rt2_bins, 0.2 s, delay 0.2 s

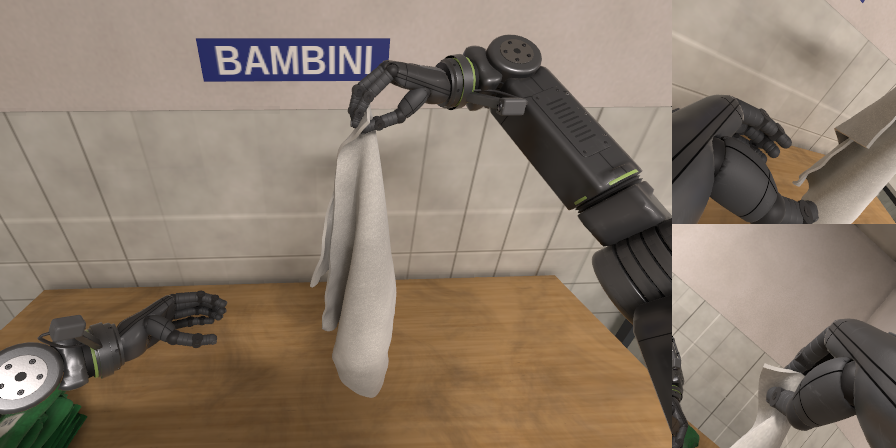R 545 -123 1412, -4 71 -70, -3 70 71, 0, tips 15 39 102, 13 50 105, 3 47 103, -11 43 102, -23 45 92. L 501 99 1155, -8 -96 -26, -100 9 0, 48, tips 12 -9 104, 18 -70 105, 3 -70 105, -10 -70 102, -23 -72 91. Base. Head -10 30. Camera 144 -16 1510, 85 -15 -50, -18 -98 0

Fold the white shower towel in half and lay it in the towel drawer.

0 128 128 128 128 128 128 255 128 128 128 128 128 128 128 128 128 128 128 128 128 128 128 128 128 128 128 128 128 101 128 128 128 128 128 128 128 128 128 128 128 128 128 128 128 128 128 128 128 128
